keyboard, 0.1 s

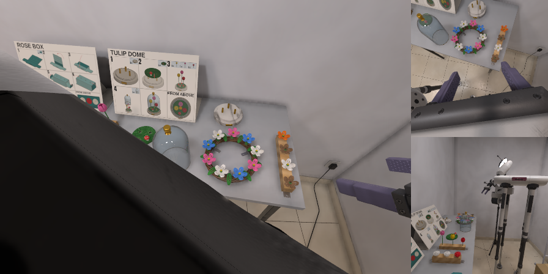R 244 233 113, -14 81 57, 94 -8 34, 83. Base. Head 34 52. Camera 634, 0 78 62, 100 0 0

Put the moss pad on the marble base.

> a11 f9 w18 q5 x8
